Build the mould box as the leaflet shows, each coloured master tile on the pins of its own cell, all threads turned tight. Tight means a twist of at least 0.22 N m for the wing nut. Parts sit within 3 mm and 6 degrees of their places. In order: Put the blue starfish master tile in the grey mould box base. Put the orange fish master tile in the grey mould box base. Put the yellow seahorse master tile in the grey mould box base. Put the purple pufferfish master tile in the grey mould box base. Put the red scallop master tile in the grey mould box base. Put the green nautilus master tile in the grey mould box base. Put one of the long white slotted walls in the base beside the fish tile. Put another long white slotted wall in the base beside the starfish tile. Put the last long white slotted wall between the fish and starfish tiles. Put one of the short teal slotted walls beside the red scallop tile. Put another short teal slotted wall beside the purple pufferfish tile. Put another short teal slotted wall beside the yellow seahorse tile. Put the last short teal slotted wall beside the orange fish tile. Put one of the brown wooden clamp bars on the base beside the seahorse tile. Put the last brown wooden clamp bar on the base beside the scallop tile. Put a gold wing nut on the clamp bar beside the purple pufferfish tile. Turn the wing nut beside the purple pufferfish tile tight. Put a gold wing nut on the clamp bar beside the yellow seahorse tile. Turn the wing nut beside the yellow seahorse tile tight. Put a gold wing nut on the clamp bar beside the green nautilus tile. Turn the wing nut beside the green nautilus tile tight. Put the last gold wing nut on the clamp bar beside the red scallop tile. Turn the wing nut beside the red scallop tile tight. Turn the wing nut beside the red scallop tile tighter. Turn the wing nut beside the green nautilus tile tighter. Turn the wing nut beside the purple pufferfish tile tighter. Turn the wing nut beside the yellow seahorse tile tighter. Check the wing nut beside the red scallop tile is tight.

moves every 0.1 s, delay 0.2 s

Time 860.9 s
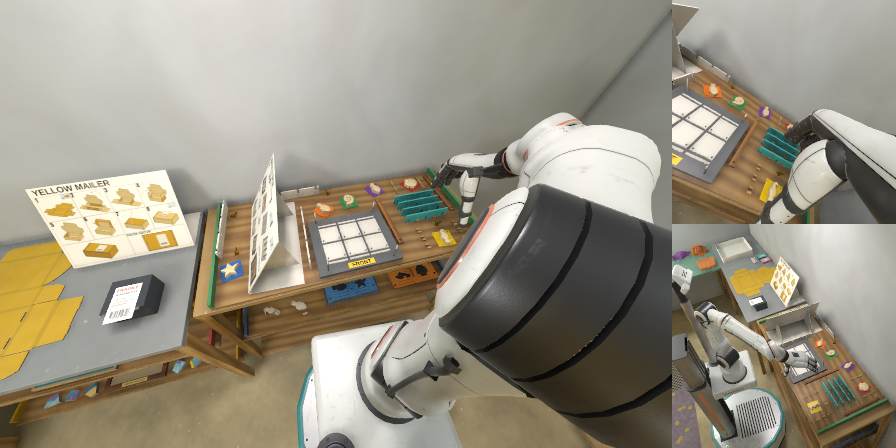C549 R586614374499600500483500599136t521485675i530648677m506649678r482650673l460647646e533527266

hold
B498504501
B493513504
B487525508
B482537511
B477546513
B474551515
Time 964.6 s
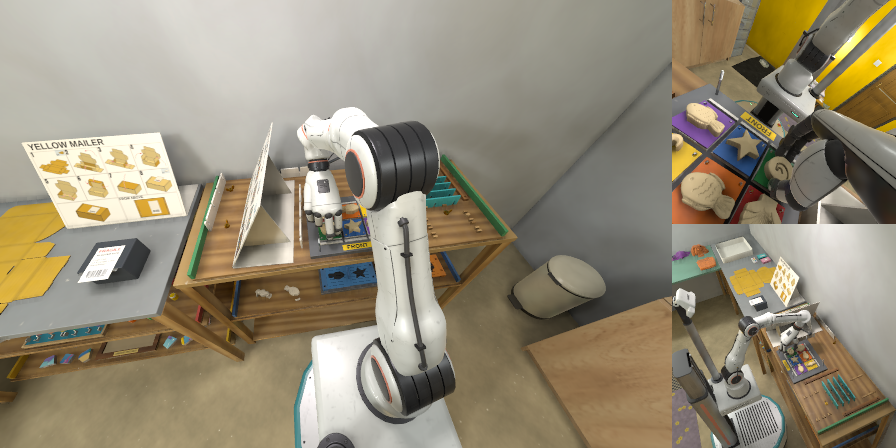C550 R498643373499600500519500402039t522534676i534593678m509596678r486561579l469559572e520541315

Rt501500500i500499500m500499500
Rt500499500i500501500m500501500
Rt500499500i500502500m500502500
Rt500499500i500503500m500502500
Rt500498500i500503500m500503500
Rt500496500i500503500m500504500
Rt500497500i500503500r500500501l500500501
Rt500499500i500503500r500499502l500499502
Rt500501500i500503500r500497509l501497507
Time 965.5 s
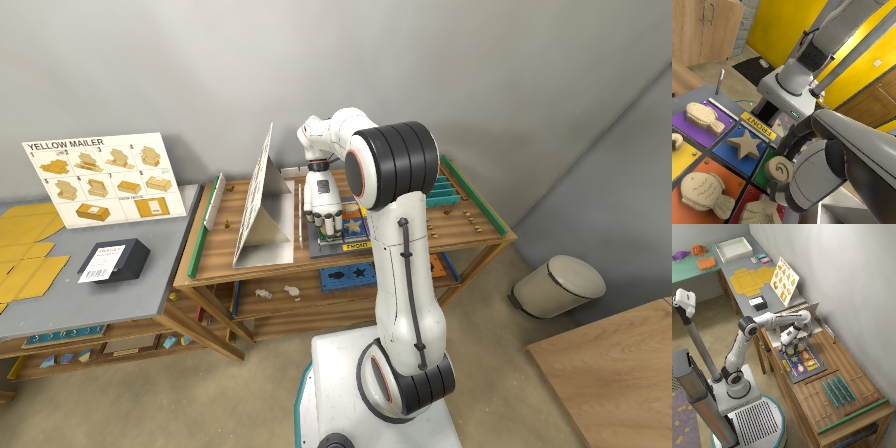C550 R498643373499600500519500402048t522530677i534598678m509601678r486561579l469559572e520541315

R500496499r500498506l502496507
R500489499l501498507
R501485499t499500500r500498505l500500505
R501485499
R501489499r500499504l501500503
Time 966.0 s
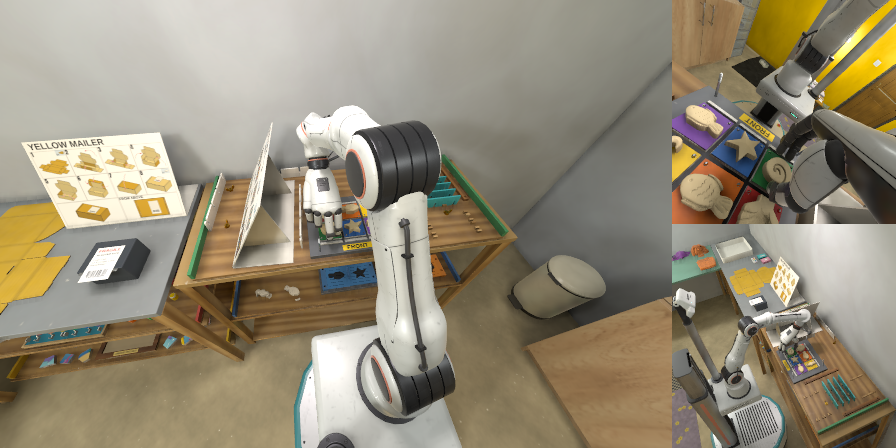C550 R498640373499600500519500402050t522531677i534602678m509602678r486558587l470555581e521540314

R501494500r500500502
Rr500501502
hold
hold
R500491499t500506500i500495500m500494500
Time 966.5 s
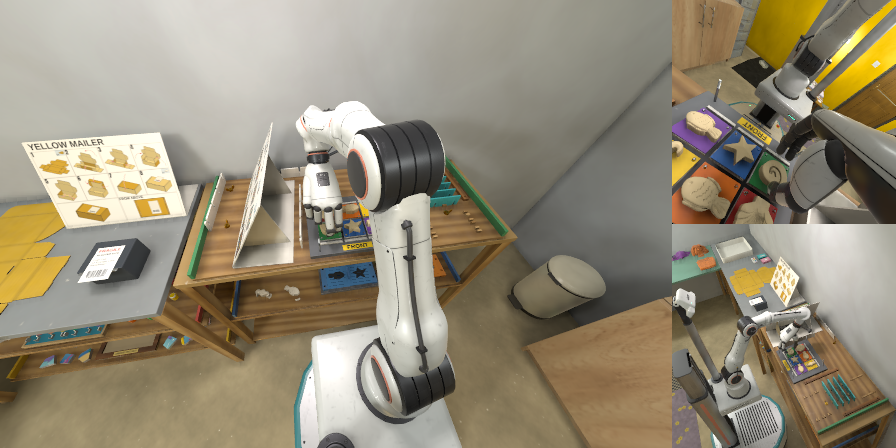C550 R498637373499600500519500402050t521531677i534602678m509602678r486557593l470555585e521540313

R500482499500498500500t500511500i500490500m500489500
R499473500500493500500t500512500i500489500m500488500
R497471501500486499500t500510500i500490500m500495500
R495479503500477499500t500503500i500496500m500495500
R494490504499471499500t500503500i500497500
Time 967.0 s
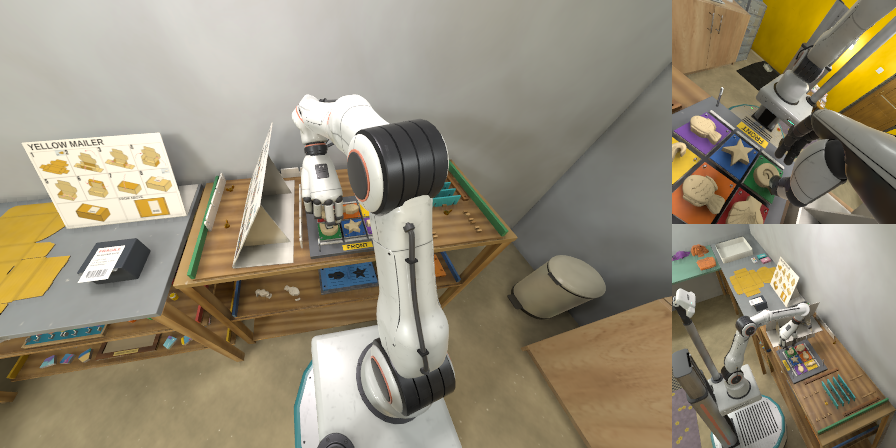C550 R497628374499600500526500404027t521542677i534591678m509590678r486557593l470555585e521539311

R494497505499468498500t500502499m500498499l500500499
R493499505499466498500t501508498i499495499m500496498r499501497l500501497
R493500505500466498500t500501500i500499500m500499500r499500500l500500499
R493500504500466499500t500505499i499498499m500497499r500500499l500500499
R493499504500466499500t499497501i500502501m500501501r500500502l500499502
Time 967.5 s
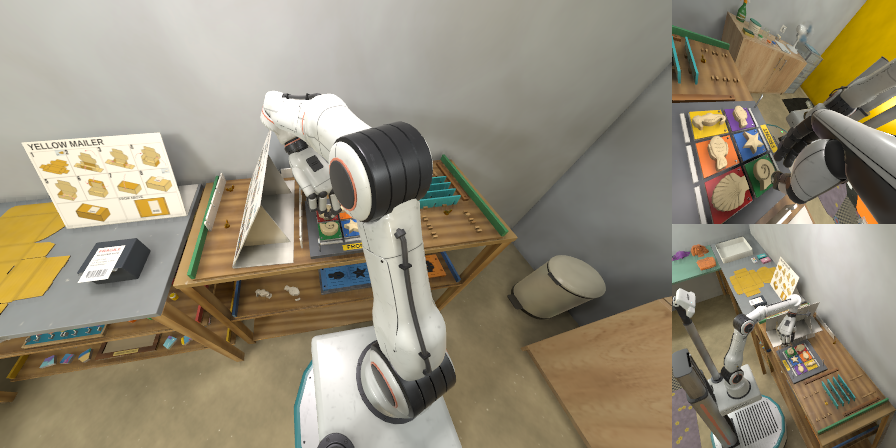C550 R494624376500600498575498434014t522550675i533584677m509585677r486558592l470556583e516538309

R493499504500467498500
R493499505501467498500l501500501
R493499504501466499500
R494498504501466500500
R494498504501466499500
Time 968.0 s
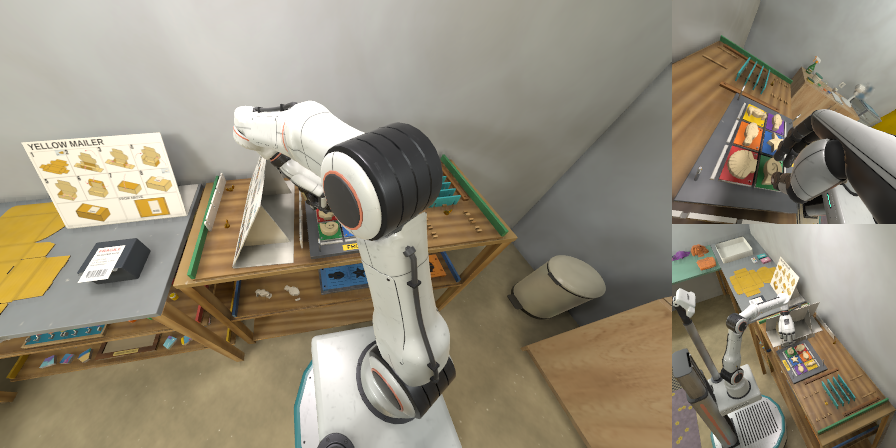C550 R490624380504600498600496493017t521547676i533586678m509586678r486557594l470555585e515535300

R494499504501467499500
R493499504501466500500
R494499504501466500500
R494499504501466500500
R494499504502467501500
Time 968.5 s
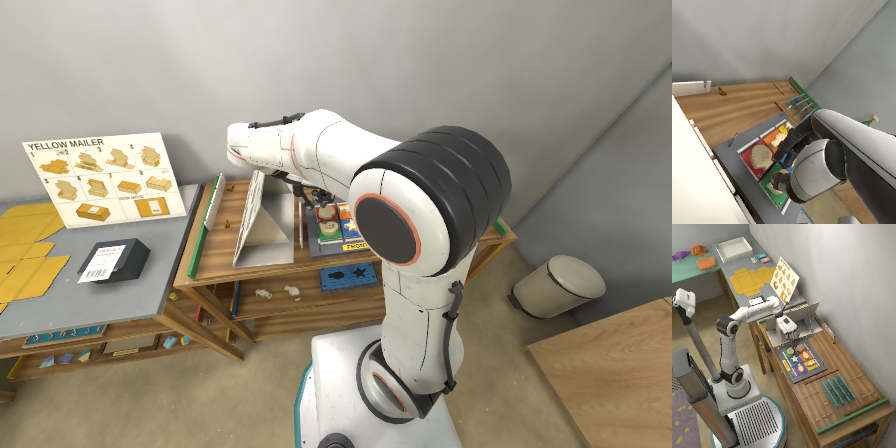C550 R486624383505600501583495555018t521547676i533586678m509586678r486557594l470555585e522530287

R494499504502466501500
R495499504502467501500
R495499504501467501500
R494499504501466501500
R494499504501467502500
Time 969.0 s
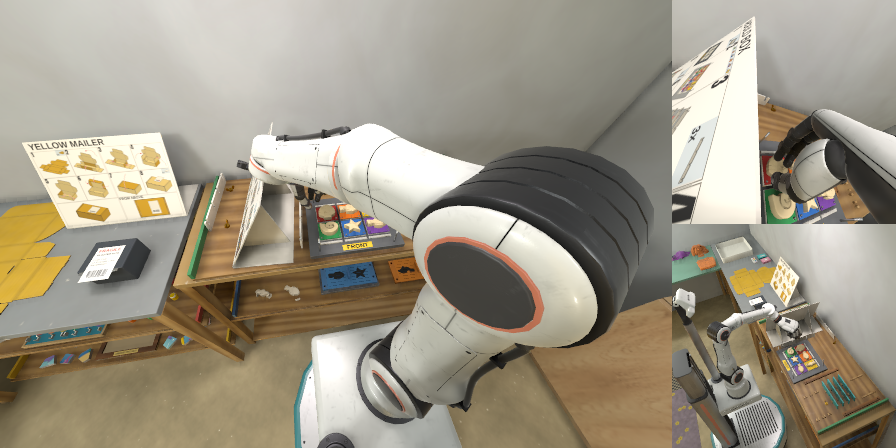C549 R482624385504600504534494594018t521547676i533586678m509586678r486557594l470555585e533527275

R496498503502473502500
R498498503502480502500
R498499503501483502500
R498499503501484502500
R498499503501484501500
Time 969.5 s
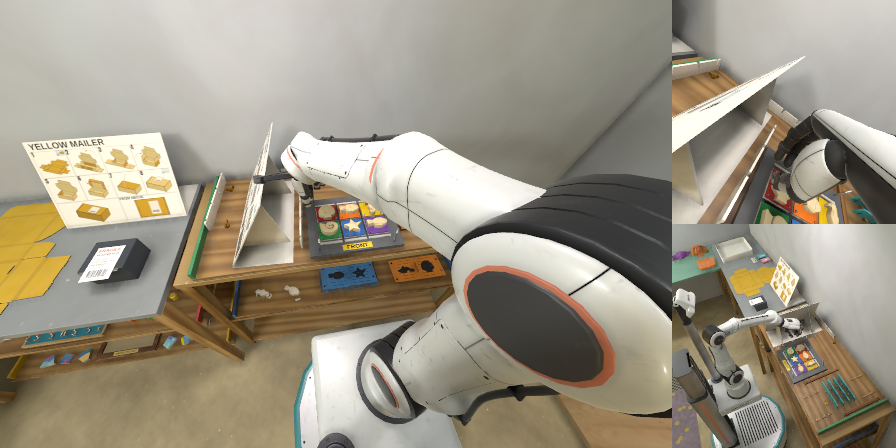C549 R479625387501600506482494598018t521547676i533586678m509586678r486557594l470555585e538526268

R499499502500484501500
R499499502500485502500
R498499503500485502500
R498499503500485501500
R498499503500484501500
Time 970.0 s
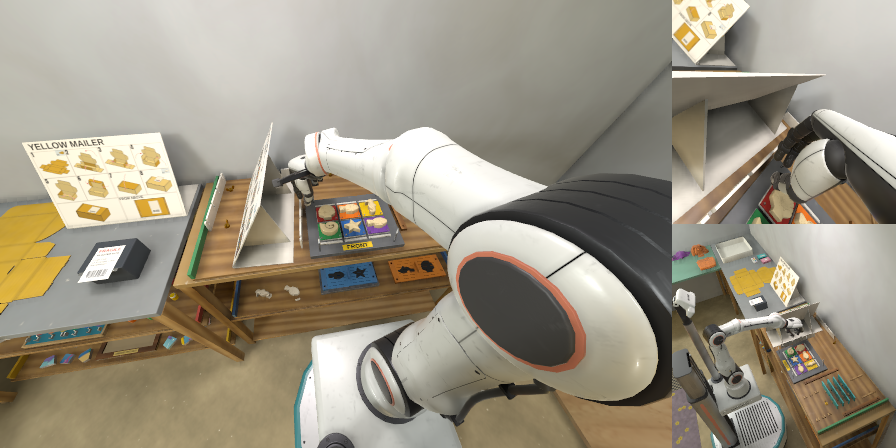C549 R477624389498600507453493588018t521547676i533586678m509586678r486557594l470555585e537526269

R498499503500484502500
R497500503500483502500
R496500504500480501500
R496499504500476501500
R496499505499473502500
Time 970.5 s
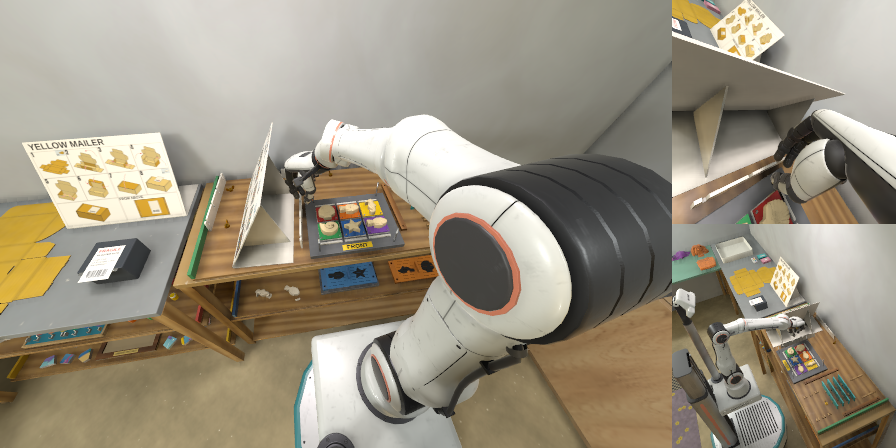C550 R475624390496600506430493571018t521547676i533586678m509586678r486557594l470555585e535527274

R495499506499470502500
R494500507499467502500
R494503506499468502500
R495510505498471501500
R497520504498478501500
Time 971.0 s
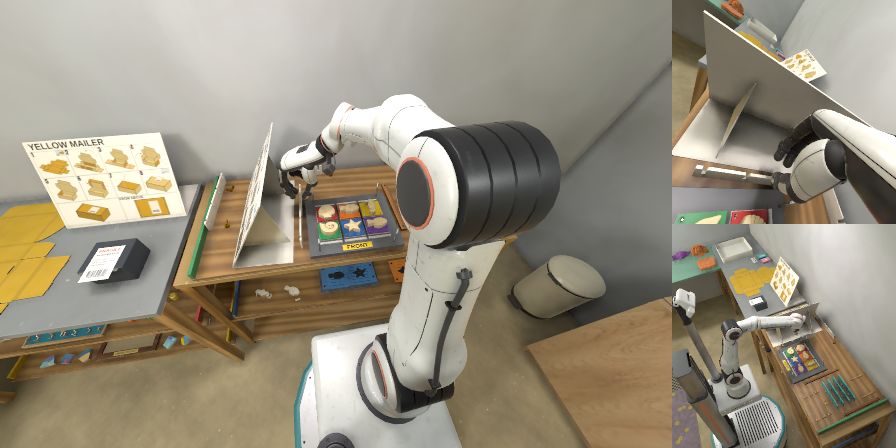C550 R471624393492600504403491525018t521547676i533586678m509586678r486557594l470555585e532529292

R498527503498485501500
R499524501498493501500
R500517500499497500500
R501507499
R501501499
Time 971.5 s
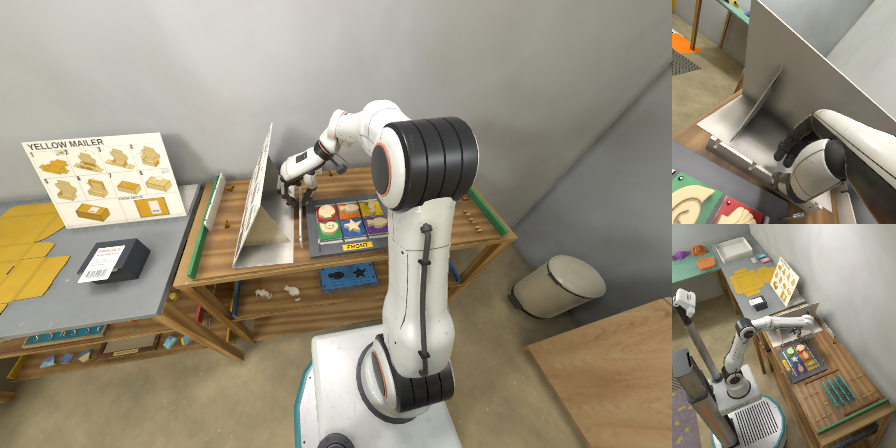C550 R469635394490599498401490488018t521547676i533586678m509586678r486557594l470555585e528537310

hold
hold
R501504499500501501500
R501510499
R501513499
R501512499
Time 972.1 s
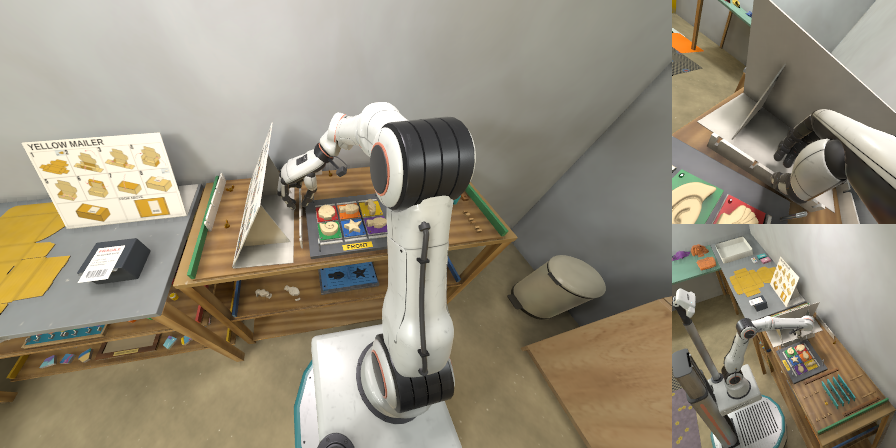C550 R469637395490599498401490488018t521547676i533586678m509586678r486557594l470555585e528537311

R502510499
R501508499
hold
hold
R501499499
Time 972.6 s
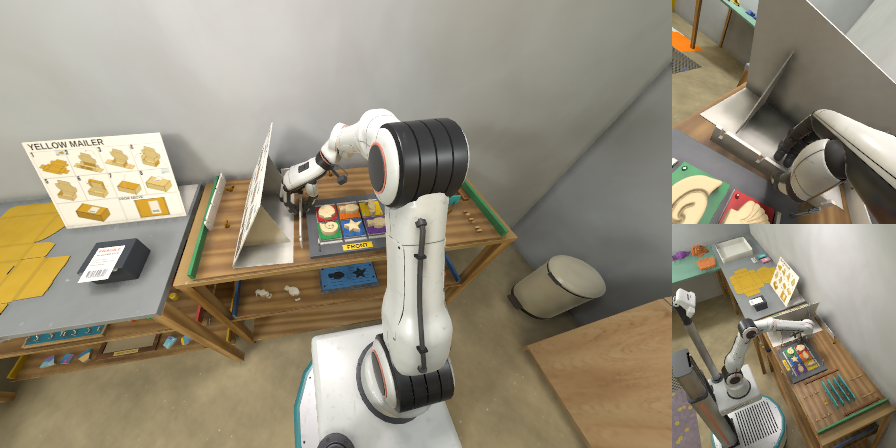C550 R469644394490599498401489488018t521547676i533586678m509586678r486557594l470555585e528539314

hold
Rt500503500i500496500m500497500
Rt500505500i500494500m500495500
Ri500494499m500495500
Rt500504500i500493499m500495500
Rt500504500m500495500
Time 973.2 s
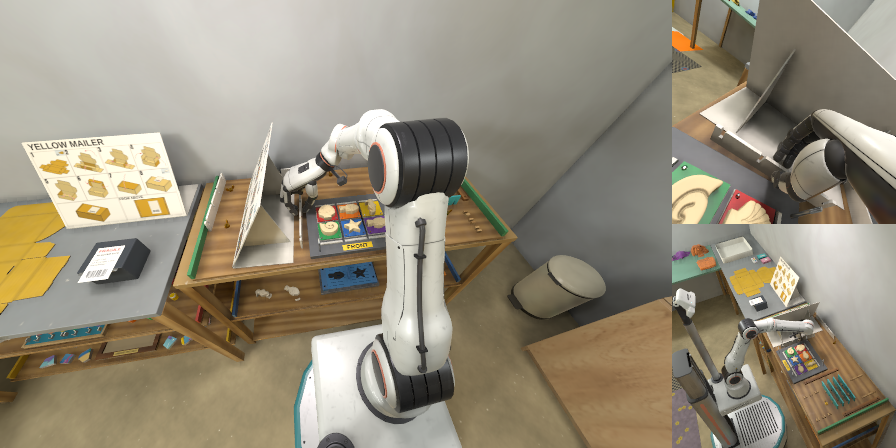C550 R469644394490599498401490488012t521550676i533583679m509583678r486557594l470555585e528539314

Rt500504500i500496500m500495500
Rt500501500i499500500m500499500
Rt501513496i499494498m500495497r500500498l500500498
Rt503526490i497488495m499489494r500500496l501500496
Rt504535485i496483493m498484491r500500496
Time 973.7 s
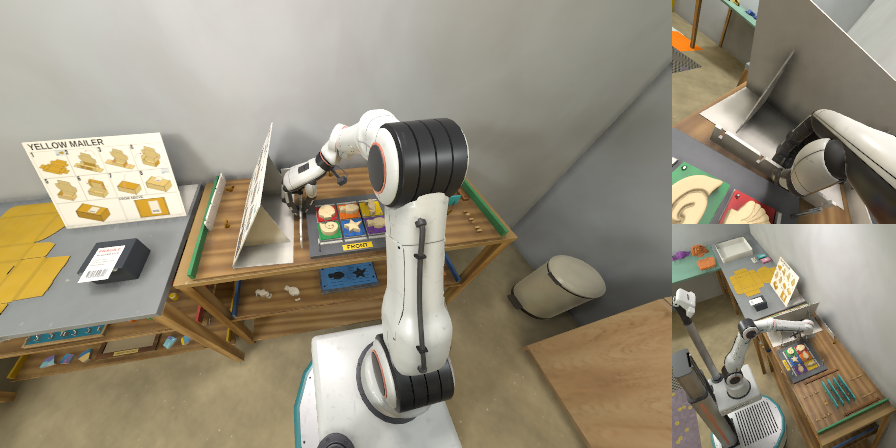C550 R469644394490599498401489488003t521553677i534577678m509577679r486557594l470555585e528539314

Rt504533485r500500496l501501496
Rt504534485i497482492m499483491r500500496l501501496
Rr500501496
Rr500501496l500501497
hold
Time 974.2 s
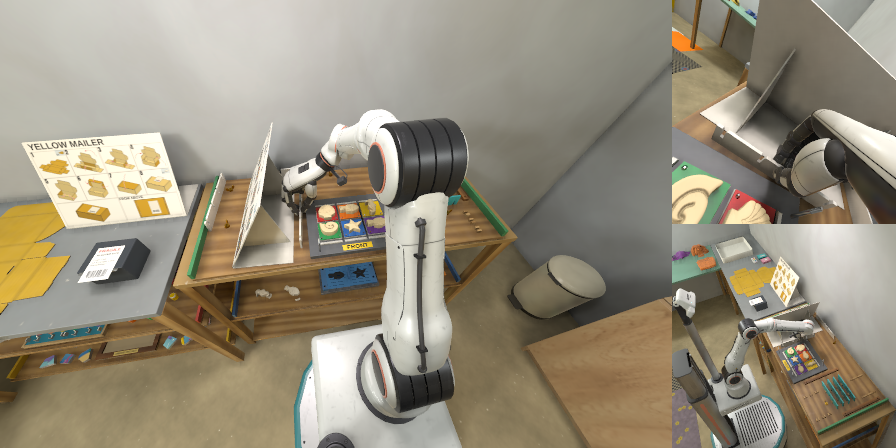C550 R469644394490599498401490488000t521556676i533577678m507577678r486557587l470556579e528539314

R501498500i495483493r500501496l500501497
R501491500
R501483499r499501497l500501497
R500474499
R501466499r499502498l500501499
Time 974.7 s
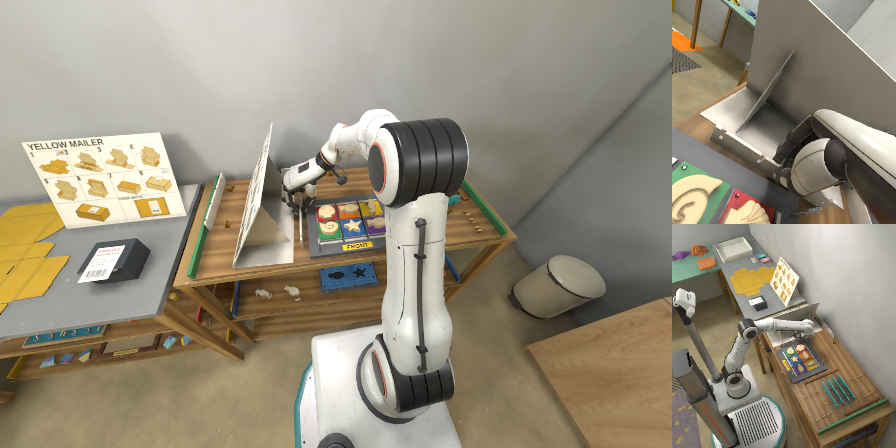C550 R469643394490599498401490488000t521556676i533576678m508577678r486558582l470558574e528539313

R503461500500502500500
R507458501500507500500
R516464502499515500500
R524472504499523500500
R529486506500528501500
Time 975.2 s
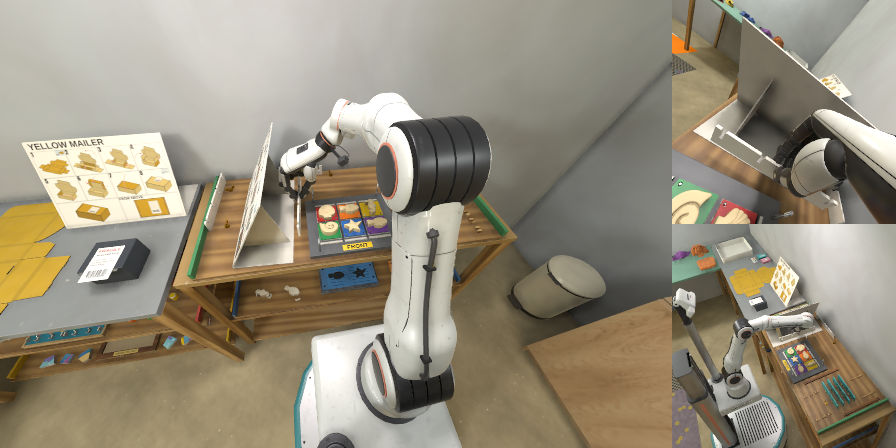C550 R471625395490599499401490493000t521556676i533576678m508577678r485560580l469559572e530535306

R531494506501531500500
R532499506501532500500
R531499506501531500500
R532500506501531499500
R531499506501531499500
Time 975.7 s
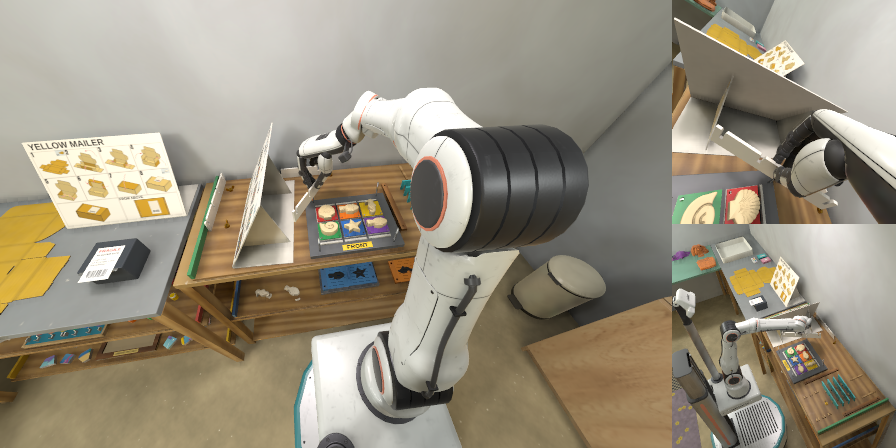C550 R486618399489599504411489545000t521556676i533576678m508577677r485560580l469559572e535528288

R529499506501530499500
R528499506501528498500
R524502506501524498500
R521506505500522498500
R520509504500520498500
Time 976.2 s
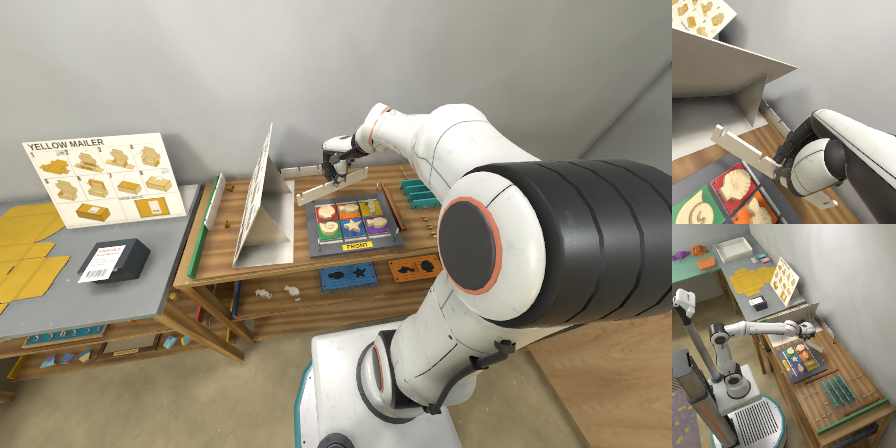C550 R502618403493599508450490586000t521556676i533576678m508577677r485560580l469559572e536527274

R516516504501516498500
R511524503501512498500
R506525501
R503518500501502499500
R502509500
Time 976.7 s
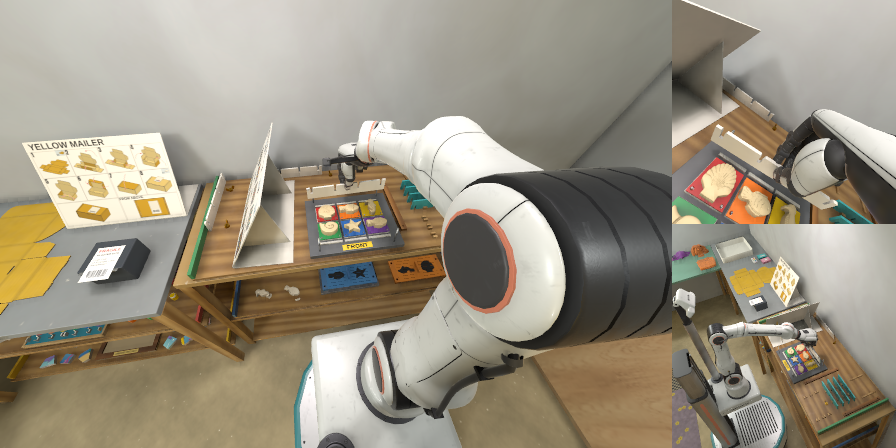C550 R512625406497600509482490598000t521556676i533576678m508577677r485560580l469559572e536526273

R501503499500500499500
hold
hold
hold
hold
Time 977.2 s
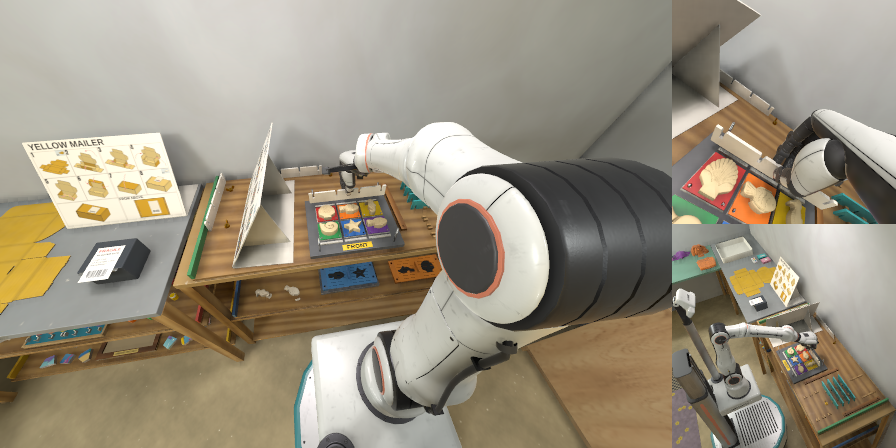C550 R513630406498600510484490598000t521556676i533576678m508577677r485560580l469559572e536527275

R500503500
R499506501
R499508502499500500500
R499508502t504533486i497482492m500484492r500501499
R499509501500500501500
R500511500
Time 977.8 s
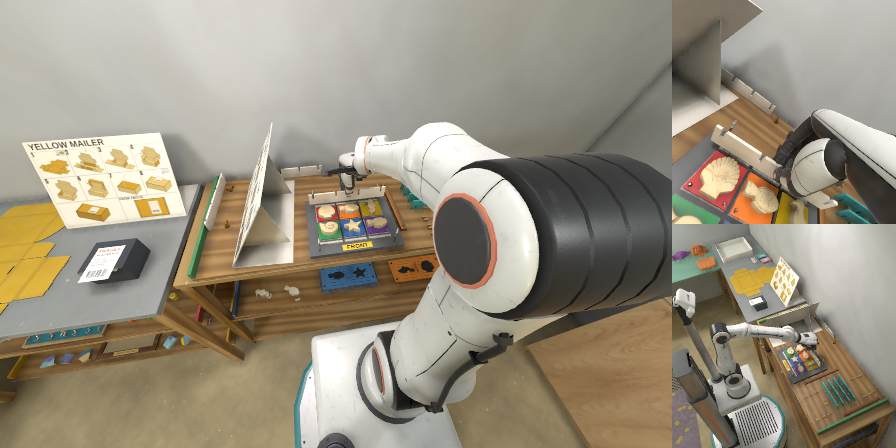C550 R512633407498600509484491598000t521556676i533576678m508577677r485560580l469559572e536527277

R501509500500500500500
R500505501
R500502499
R501502497
R501503496
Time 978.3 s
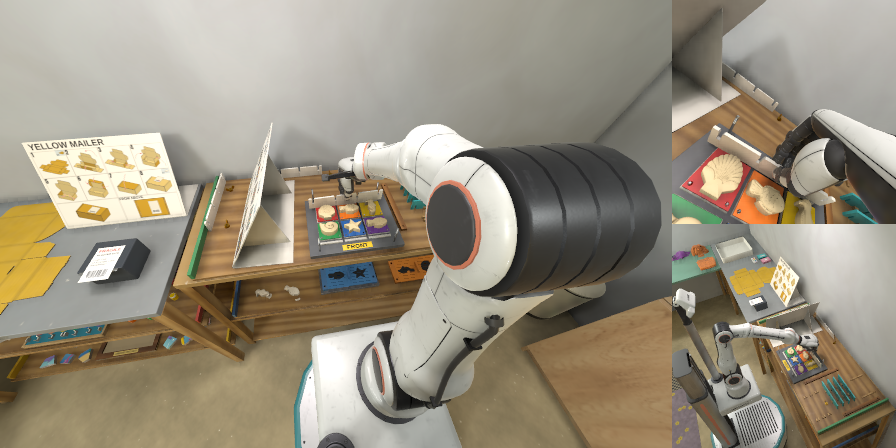C550 R512638407498600509484491598000t521555676i534576678m511577678r486561579l469559572e535527280

R501503496
R501504496
R501504496
R501505497
R500506499
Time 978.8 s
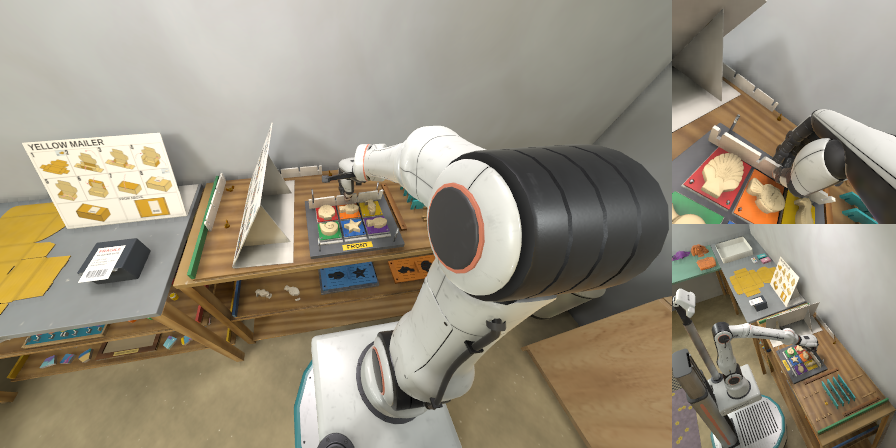C549 R512638407498600509484491598000t522555676i534575678m511577678r486561579l469559572e536527279

R500508499
R500509499
hold
hold
hold
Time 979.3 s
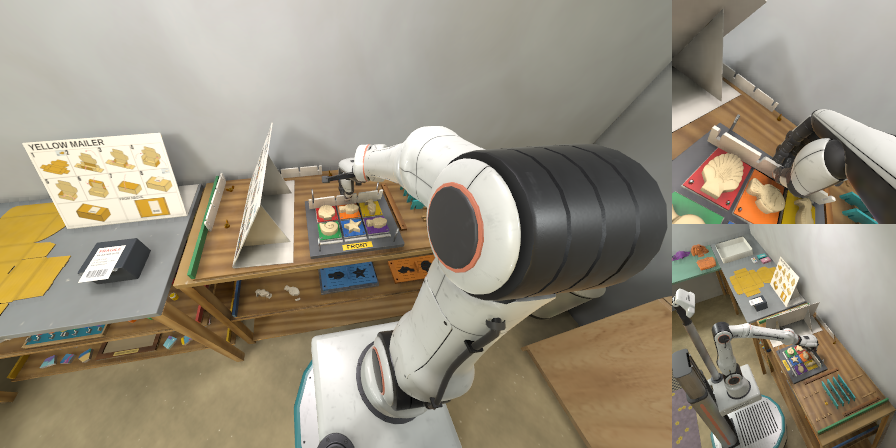C549 R512638407498600510484490598000t521555676i534575677m511577678r486561579l469559572e535527280

R501503498
R501497498
R500491499
R500484499
R500483499
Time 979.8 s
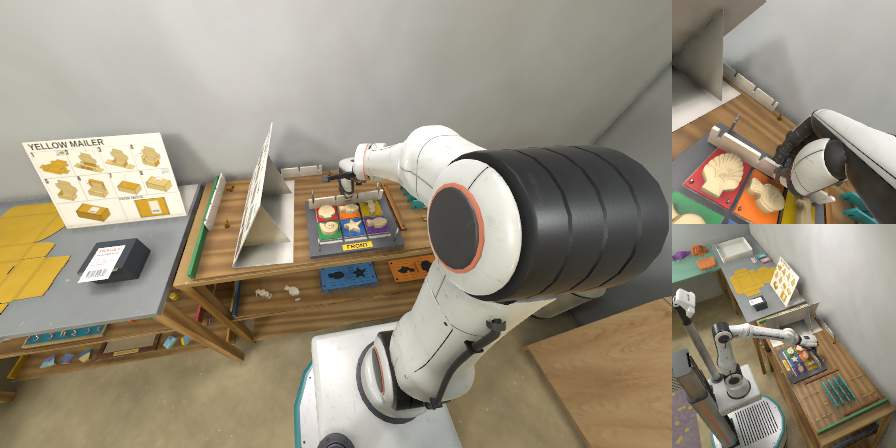C550 R512637406498600509484491598000t521555676i534575677m511577678r486561579l469559572e536527279

R501486499t504534485i496484493m497483491r500501500
R501492500
hold
hold
R500499499
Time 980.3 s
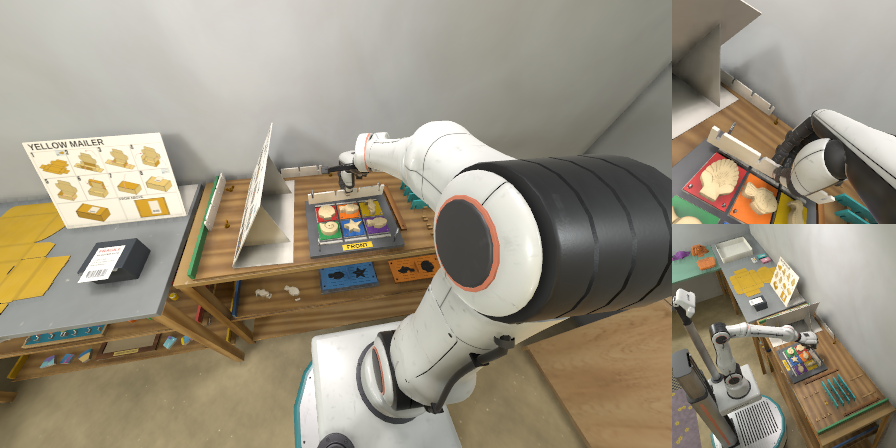C550 R512631406498600509484491598000t522555676i535575677m510577678r486561579l469559572e536527276

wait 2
R501502500499502499500
R500506501499504499500
R500507501499504499500
R500507501499503498500
R500509501t505534485
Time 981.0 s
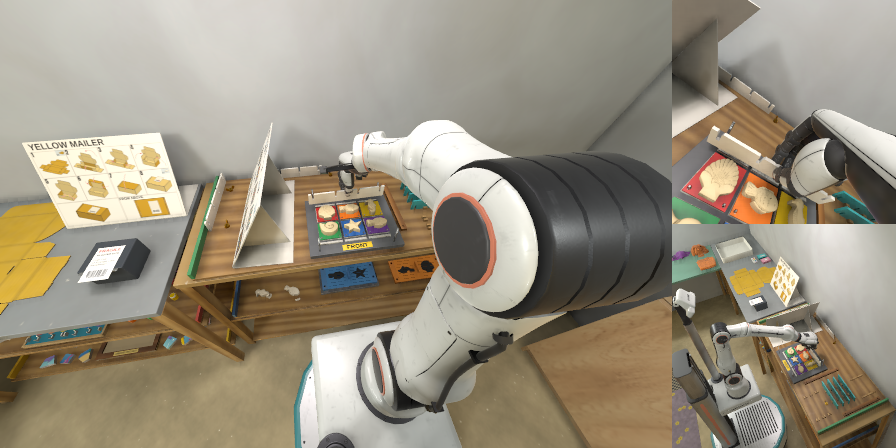C550 R512632407499600508487492599000t522555676i535575677m510577678r486561579l469559572e536527277

R500511501
R501508501500500500500
R501505500
R500502498
R500501497
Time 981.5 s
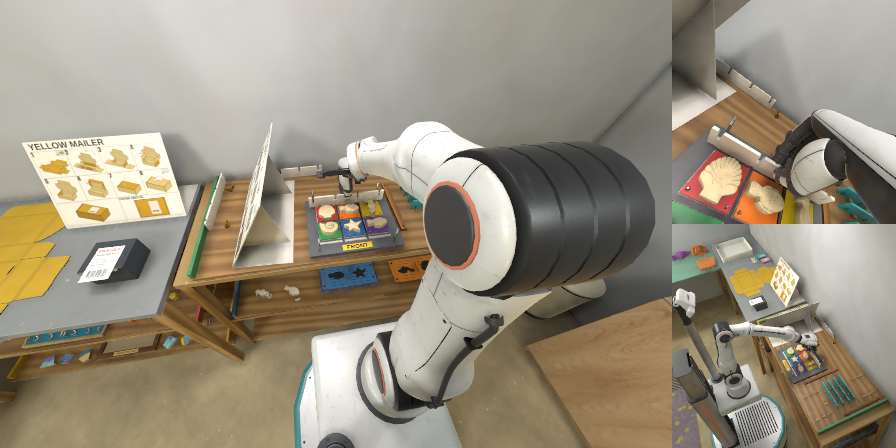C550 R512637407501600506489494599000t522555676i535575677m510577678r486561579l469559572e535527281

R501500497
R501501497
R501501496
R501500497
R501500499
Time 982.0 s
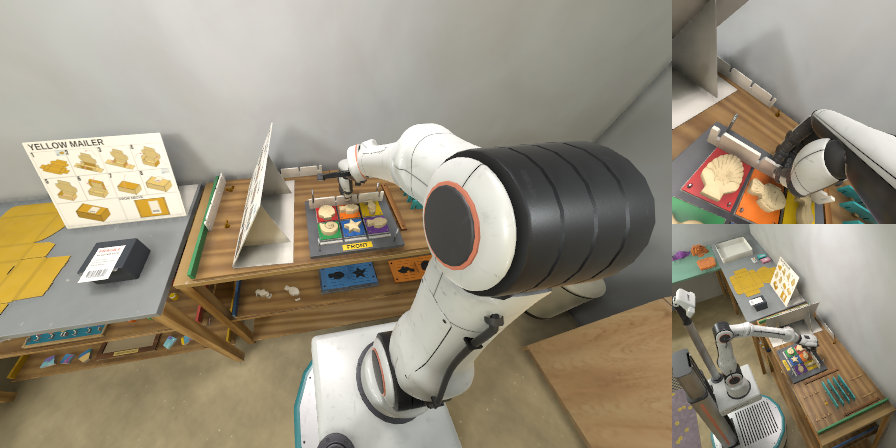C550 R512638406501600506489494599000t522555676i535575677m510577678r486561579l469559572e535527280

R501501500
R500503500
R500503500
hold
hold
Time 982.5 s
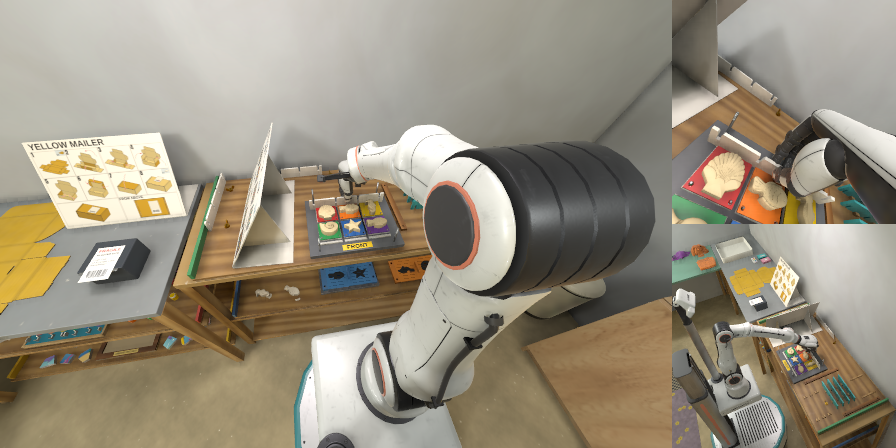C550 R512640406501600506490494599000t522555676i535575677m510577678r486561579l469559572e535527281

R500501500t503518494i497492497m498491496
Rt499500500i500499500m500499500
Rt500499500i500501500m500501500
Rt500499500i500502500m501502500
Rt500499499m500502499
